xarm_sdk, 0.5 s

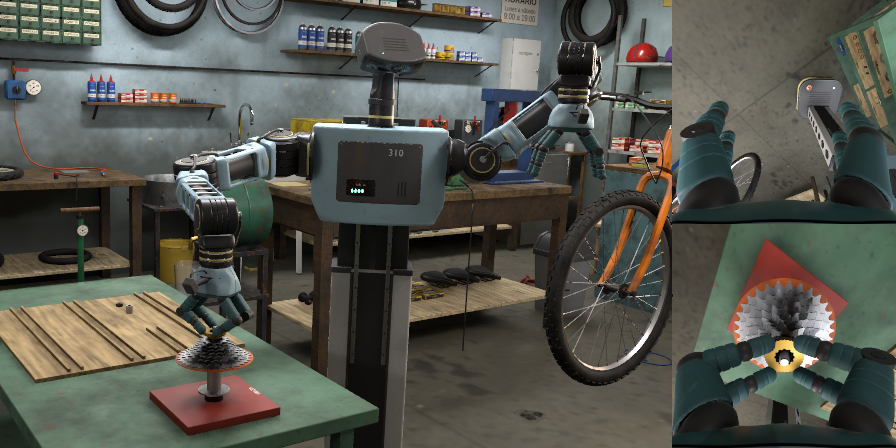R 584 -296 137, 0 0 -100, -37 -93 0, 15, tips 19 -15 109, 19 16 109, -19 17 109, -19 -16 110. L 353 369 444, 0 0 -100, 0 -100 0, 112, tips 19 66 131, 19 -66 131, -19 -66 131, -19 66 131. Base. Camera 1946 -57 595, -98 -2 -17, -3 100 4
right.set_servo_cartesian([584.4, -296.1, 137.2, -179.9, 0.2, -22.0])
right.set_gripper_position(114)
right.move_thumb(18.5, -15.1, 109.2)
right.move_index(18.6, 16.1, 109.2)
right.move_middle(-18.6, 16.5, 109.3)
right.move_ring(-18.6, -15.5, 109.5)
left.set_servo_cartesian([352.8, 369.0, 443.9, 179.9, 0.1, 0.0])
left.set_gripper_position(850)
left.move_thumb(18.6, 66.1, 131.1)
left.move_index(18.6, -66.1, 131.0)
left.move_middle(-18.6, -66.1, 131.0)
left.move_ring(-18.6, 66.1, 131.1)
base.move(0.0, 0.0, 0.0)

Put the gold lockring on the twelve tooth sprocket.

right.set_servo_cartesian([584.6, -295.4, 132.9, -179.9, 0.2, -22.0])
right.set_gripper_position(0)
right.move_thumb(18.5, -11.2, 106.3)
right.move_index(18.6, 8.2, 104.3)
right.move_middle(-18.6, 8.7, 103.5)
right.move_ring(-18.6, -8.8, 105.2)
left.set_servo_cartesian([352.8, 369.2, 443.9, 180.0, 0.1, 0.0])
base.move(0.1, 0.0, 0.0)
